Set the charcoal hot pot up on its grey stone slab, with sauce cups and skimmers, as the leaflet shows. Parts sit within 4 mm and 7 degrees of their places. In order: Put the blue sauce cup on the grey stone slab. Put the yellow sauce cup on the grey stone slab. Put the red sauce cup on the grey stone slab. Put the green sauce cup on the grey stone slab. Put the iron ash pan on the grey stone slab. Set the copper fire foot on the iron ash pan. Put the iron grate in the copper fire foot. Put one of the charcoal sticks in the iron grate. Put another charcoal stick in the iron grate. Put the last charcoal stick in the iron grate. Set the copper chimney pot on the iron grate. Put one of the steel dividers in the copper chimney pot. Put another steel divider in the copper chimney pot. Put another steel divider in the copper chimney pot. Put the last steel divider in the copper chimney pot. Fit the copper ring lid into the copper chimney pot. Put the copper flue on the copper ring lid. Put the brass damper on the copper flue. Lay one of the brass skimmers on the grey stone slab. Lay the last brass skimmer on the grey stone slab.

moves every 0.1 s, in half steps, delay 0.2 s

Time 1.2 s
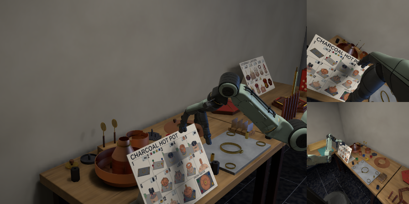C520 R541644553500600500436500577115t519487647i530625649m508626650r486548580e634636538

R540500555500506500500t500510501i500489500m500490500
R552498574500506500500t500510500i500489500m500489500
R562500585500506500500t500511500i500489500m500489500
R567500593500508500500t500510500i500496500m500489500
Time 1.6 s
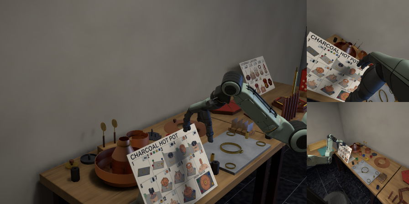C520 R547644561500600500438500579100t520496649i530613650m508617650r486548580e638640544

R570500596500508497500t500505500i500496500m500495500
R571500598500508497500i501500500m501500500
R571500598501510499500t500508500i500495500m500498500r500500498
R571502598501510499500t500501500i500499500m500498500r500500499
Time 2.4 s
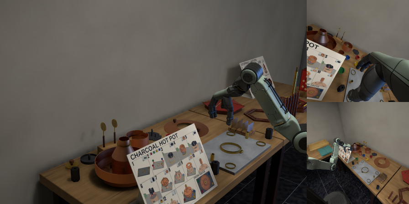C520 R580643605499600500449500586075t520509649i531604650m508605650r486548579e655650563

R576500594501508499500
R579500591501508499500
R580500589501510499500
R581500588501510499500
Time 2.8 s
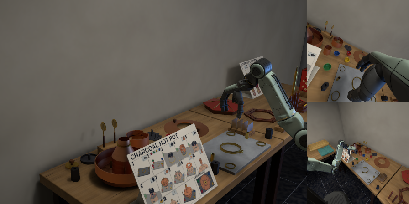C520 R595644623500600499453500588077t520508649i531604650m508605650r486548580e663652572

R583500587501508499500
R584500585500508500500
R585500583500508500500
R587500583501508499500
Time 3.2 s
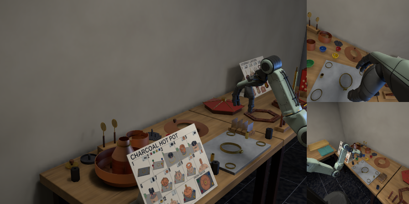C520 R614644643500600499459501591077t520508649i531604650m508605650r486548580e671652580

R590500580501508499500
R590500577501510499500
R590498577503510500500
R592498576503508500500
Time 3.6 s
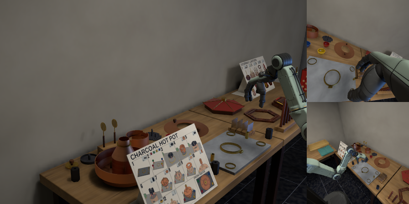C520 R636644662500600499465501594077t520508649i531604650m508605650r486548580e679652589

R595500576501508499500
R595500576501508499500
R593500574500508500500
R595500573500508500500
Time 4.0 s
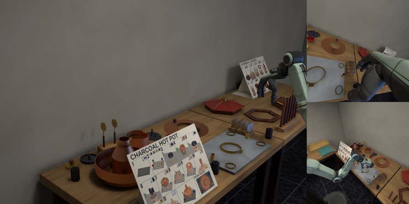C520 R655644677500600500470500595077t520508649i531604650m508605650r486548580e688649597

R592500570501510499500
R587498567501508499500
R577498562503506500500
R566500554503506500500
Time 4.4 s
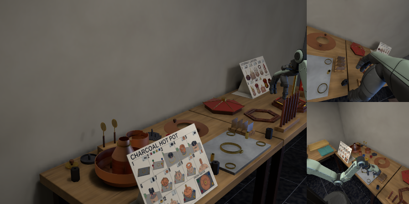C520 R675644693500600499476501597077t520508649i531604650m508605650r486548580e697645605

R554500540501506499500
R540500531501504499500
R523498519
R510500507
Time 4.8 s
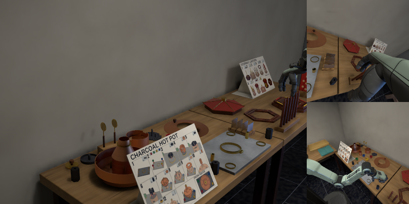C520 R690644704500600499480501598077t520508649i531604650m508605650r486548580e703641610

hold
R499500499
hold
hold
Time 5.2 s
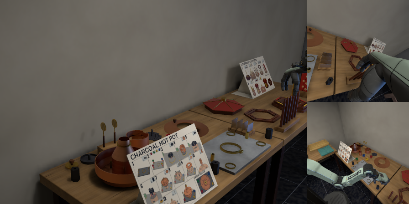C520 R691644705500600500480500598077t520508649i531604650m508605650r486548580e704641611

B500500501
B500500507
B500500519
R497500500 B500500532
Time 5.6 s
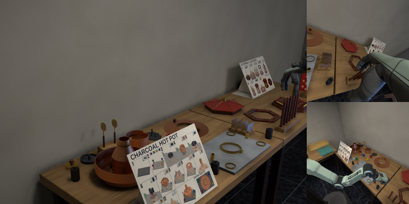C520 R689644705500600500479500598077t520508649i531604650m508605650r486548580e703641611

R496500498 B500500542
B500500550
R497500500 B500500556
B500500559
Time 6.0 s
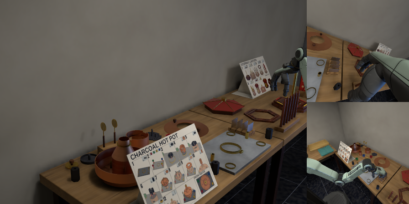C520 R669644700500600500468500595077t520508649i531604650m508605650r486548580e693641608

R499498498 B500500559
B500500556
B500500550
B500500541
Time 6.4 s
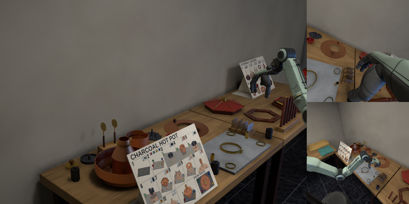C520 R639643689500600500452500588077t520508649i531604650m508605650r486548580e680641602

R503500501 B500500531
B500500519
R503500501 B501500509
R503500503 B507500507
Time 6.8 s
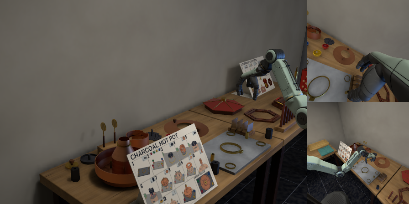C520 R624643680500600500443500582077t520508649i531604650m508605650r486548580e673641598

B517500514
B528501524
R489504499 B538501534
B546502540
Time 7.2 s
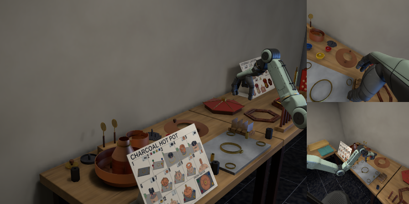C520 R612643679499600500440500580077t520508649i531604650m508605650r486548580e664641599

B552502545
B555502548
B556503550
R498500498 B555503550
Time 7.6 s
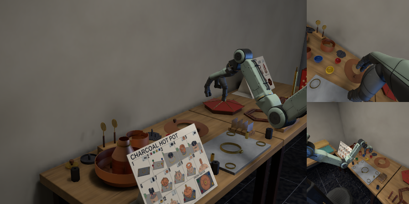C520 R572643672500600500429500571077t520508649i531604650m508605650r486548580e634641600

B552502544
B546502539
B538501534
R506498500 B528501525
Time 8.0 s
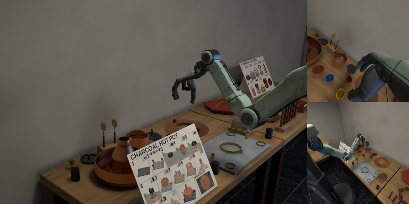C520 R531644658500600500420500560077t520508649i531604650m508605650r486548580e604641596

B517501515
R506496502 B507500506
hold
hold
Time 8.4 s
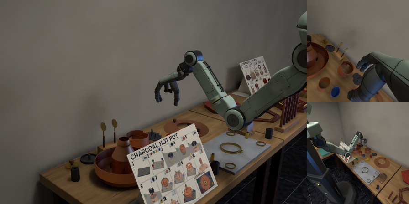C520 R517644652501600500417500556077t520508649i531604650m508605650r486548580e593641594

hold
R498502498
hold
hold
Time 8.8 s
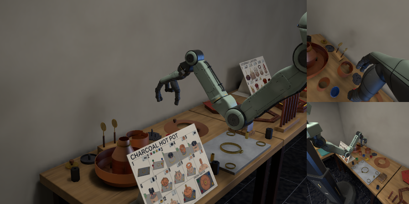C520 R518643653500600500417500556077t520508649i531604650m508605650r486548580e593641594

hold
hold
hold
R500526500
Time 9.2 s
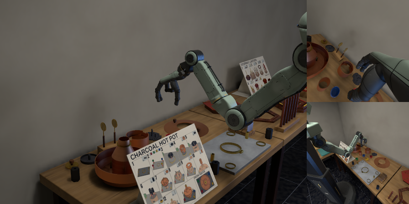C520 R518643653500600500417500556077t520508649i531604650m508605650r486548580e593641594

R500552500
R500578500
R500592500
R500608500
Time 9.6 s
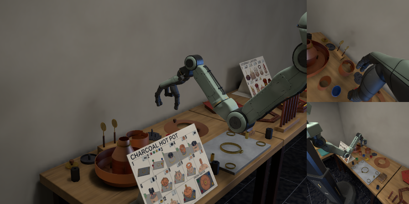C520 R518654653500600500417500556077t520508649i531604650m508605650r486548580e597645591

R500616500
R502616500
R502608500
R500592500
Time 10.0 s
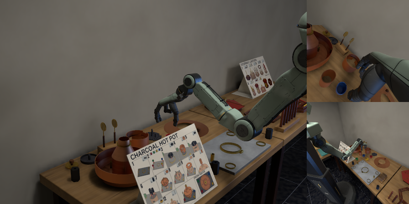C520 R518678653501600499417501556077t520508649i531604650m508605650r486548580e604651584

R500578500502502502500
R500562498
R500546498
R500524500
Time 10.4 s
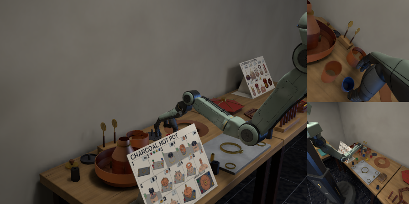C520 R518697653500600500417500556077t520508649i531604650m508605650r486548580e607654581

R502508500500500500500
hold
hold
R500518502t500502500i500499500m500498500
R500538502t500505500i500496500m500495500
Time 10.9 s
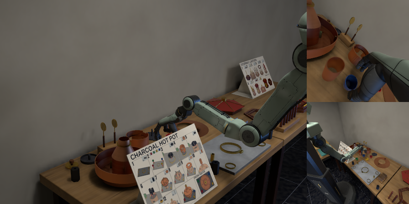C520 R518699653500600500417500556077t520508649i531604650m508605650r486548580e607654581

R502544500
R502540500t500504500i500496500m500495500
R500530500t500504500i500495500m500495500
R500518500t500504500i500495500m500495500
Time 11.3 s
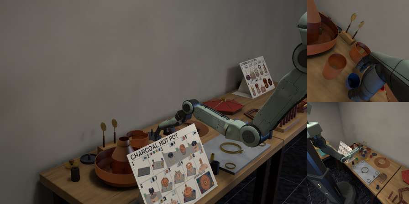C520 R519708653500600500417500556068t520513649i531601650m508600650r486548580e608654580

Rt500504500i500495500m500495500
R500502500t500504500i500495500m500495500
Rt499504500i500495500m500495500
Rt499504500i500495500m500495500
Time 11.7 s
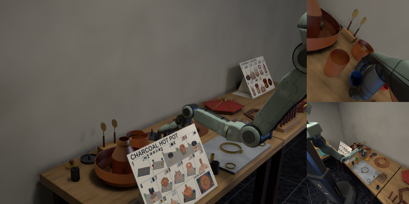C520 R518710653500600500417500556058t520517649i531595650m508593650r486548580e608654580

Rt500504500i500495500m500495500
Rt500504500i500495500m500495500
Rt500499500i500494500m500500499
Rt500504499i500499499m500498499
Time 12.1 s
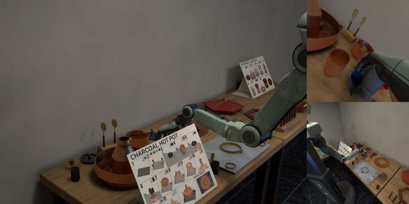C520 R518710653500600500417500556050t519520649i531590650m508589650r486548580e608654580

R500496500t501509499i500498499m500497499r500500497
R502476500t501516498i499496499m500494499r500500496
R506452504500502500500t501514498
R522436513i499493499m500492498r500500497
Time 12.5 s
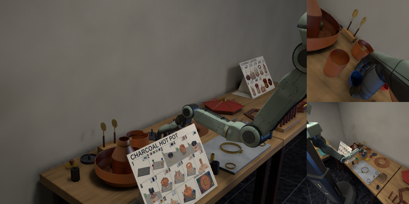C520 R518709653500600500417500556049t519520649i531589650m508589650r486549578e608654580

R541432525500502500500r500500497
R567446542500504500500r500500497
R584464553r500501497
R596482557498502498500r500501497
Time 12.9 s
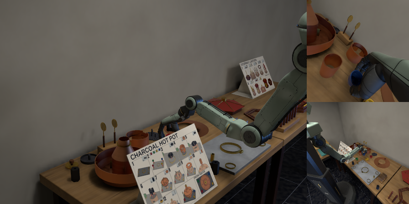C520 R527695658499600501419499558048t520521649i531588650m508588650r486549574e611655582

R598494559498504498500
R598502561500504500500r500501497
R598506561500504500500
R598506559500504498500
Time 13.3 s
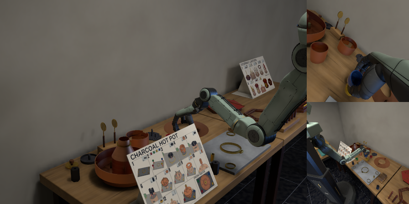C520 R549693671499600500420499560048t520521648i531588650m508588650r486550570e619656585

R598506559500504498500r500501498
R596506559500504500500
R596506559500504500500
R598506559500504498500
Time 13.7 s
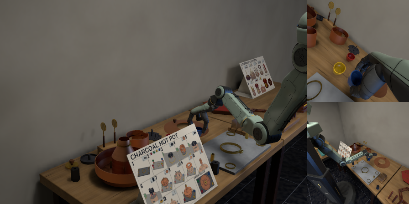C520 R568694683499600500422500562048t520521648i531588650m508588650r486551568e626655590

R598506561500504498500
R596506559
R596504559502504498500
R592504555
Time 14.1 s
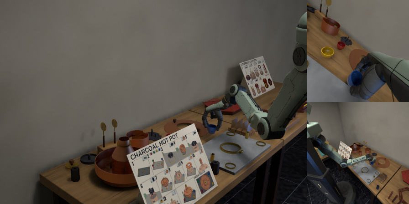C520 R592696697499600500423500564048t520521648i531588650m508588650r486551567e633652598

R586504551500504500500
R573508544500504500500
R559514536
R537522523502502498500
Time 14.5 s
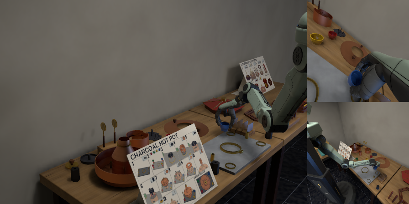C520 R609697707499600500425500566048t520521648i531588650m508588650r486551567e639647607

R520526513
R508520504
R502506500
hold
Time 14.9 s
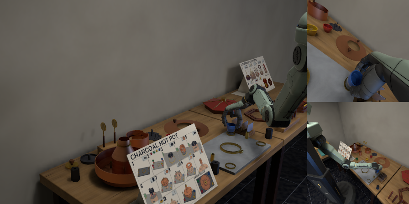C520 R617702712500600500426500567048t520521648i531588650m508588650r486551567e642645609

hold
R500508500
R500516500502500500500
R500518500
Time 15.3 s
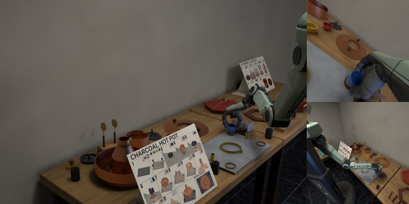C520 R617702712500600500426500567048t520521648i531588650m508588650r486551567e642645609

R500514498
R500510500
R500506500
R498502500
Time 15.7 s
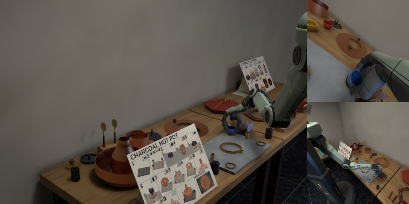C520 R617706712500600501426499567048t520521648i531588650m508588650r486551567e642645609

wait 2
Rt500510499i500496500m500495499
Rt500503500i500499500m500498500
R500500500t500499500i500501500m500501500
hold
Rt500499500i500501500m500501500
Ri500501500m500501500
Rt500497500i500503500m500503500
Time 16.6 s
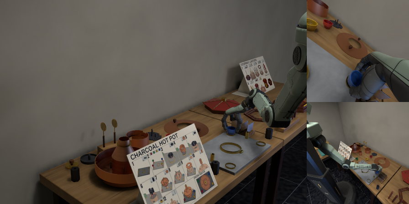C520 R617706712500600501426499567052t519519649i531590650m508589650r486551567e642645609

R500496498t500493500i500507500m500508500r500499503
R500476498500502500500t500491500i500510500m500511500r500498507
R494456496500504500500t500490500i500512500m500512500r500497508
R467454481500510500500t500494500r500498508
R439464464500518500500r500499506
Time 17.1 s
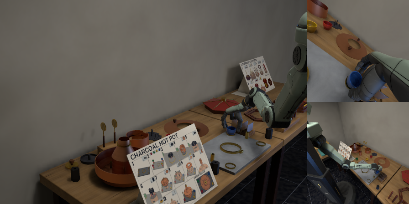C520 R616701712500600501427499568071t519510649i531600650m508600650r486549573e641646608

R416480451498522500500
R404494443498524500500
R400502441500524500500
R400502441500524500500t500501500
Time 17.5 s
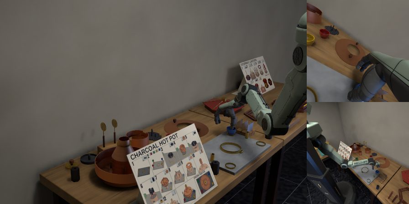C520 R599696702500600501438499579078t519507649i531604650m508604650r486548579e634653596

R400500441500524500500
R400500441498524500500
R400500441498526500500
R402500441500524500500
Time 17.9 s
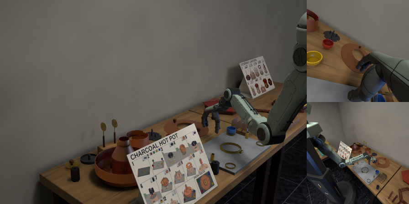C520 R577697689501600501454500589077t519508649i531604650m508604650r486548579e626657586

R406500445500522502500
R412500449500522502500
R423502455500520500500
R437504462498516500500
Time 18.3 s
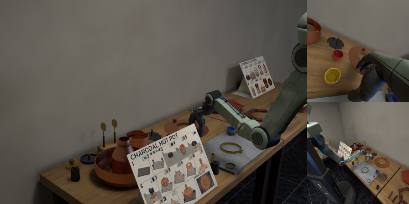C520 R556697677500600501472499596077t519508649i531604650m508604650r486548579e618657580

R453508472498512502500
R469512481500508502500
R484510489500504500500
hold
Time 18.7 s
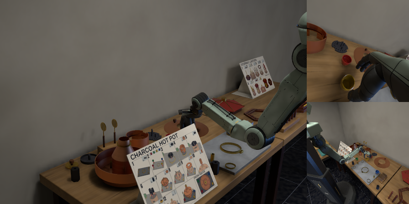C520 R545699670500600500482500598077t519508649i531604650m508604650r486548579e613656579

hold
R500500500
R500504500t500502500i500498500m500498500
R500520500t500505500i500495500m500495500
R502538500t500505500
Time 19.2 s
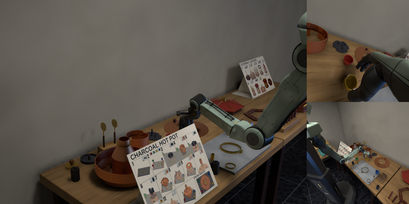C520 R545699670500600500482500598077t519508649i531604650m508604650r486548579e612656579

R502544502t500505500i500495500m500495500
R500540500t500504500i500495500m500495500
R500530500t500504500i500495500m500495500
R500518498t500504500i500495500m500495500
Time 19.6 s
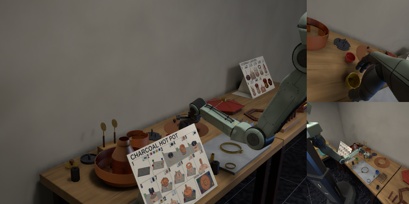C520 R545708670500600500482500598065t519514649i531598650m508598650r486548579e613657579

R500508500t500504500i500495500m500495500
R500502500t500504500i500495500m500495500
Rt500504500i500495500m500495500
Rt500504500i500495500m500495500
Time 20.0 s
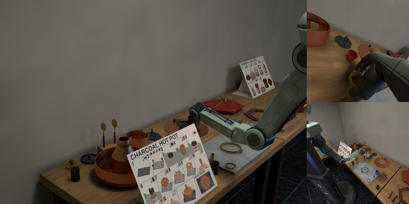C520 R545710670500600500482500598055t520518649i531592650m508592650r486548579e613657578

Rt500504500i500495500m500495500
Rt500501500i500499500m500499500
Rt500506499i500498499m500498499r500501499
Rt501511498i499496499m500496498r500500497
R502496500t501514498i499494499m500494498r500500496
R504476500r500500496
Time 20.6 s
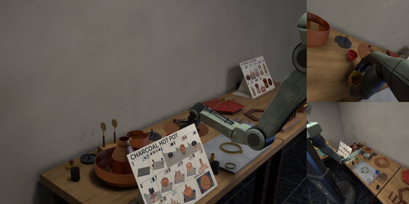C520 R545710670500600500482500598049t519520649i531588650m508588650r486548579e613657578

R510454500500502500500i499493499m500493498r500500497
R536446503500506500500r500500497
R566450506498508500500r500501497
R594466511498510500500
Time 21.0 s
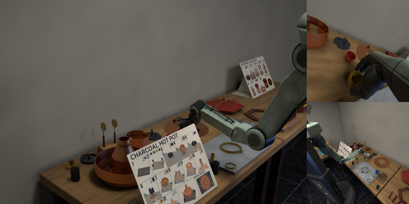C520 R549702671500600500484500599047t520521648i531588650m508588649r486548574e615657578

R610482512500512500500m500494499r500501497
R616494512500512500500
R618498512500512498500t500513498r500501497
R618500514500512498500
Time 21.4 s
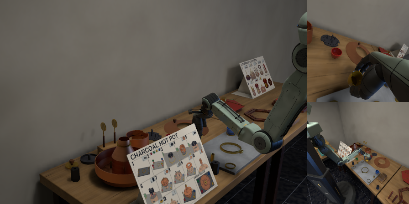C520 R568697672499600500491500600047t520521648i530588650m508588650r486550571e625661573

R618500512500512498500
R618500512500512498500r500502499
R616500512500512500500
R616500512500512498500
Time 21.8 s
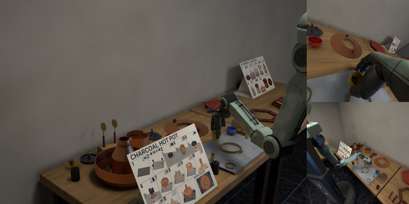C520 R594697675499600500500500600047t519521648i530588650m508588650r486550568e633663568

R616500512500512498500
R618502512500512498500
R616500512500512498500
R610498512500512498500
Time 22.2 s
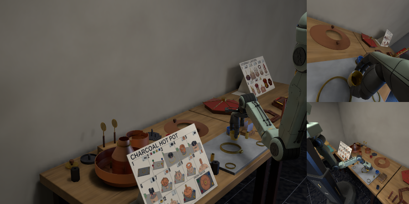C520 R623697677499600500510500600047t519521648i530588650m508588650r486552568e638664565

R602500511500510498500
R588504509500510498500
R572510506500508498500
R548520506500506498500
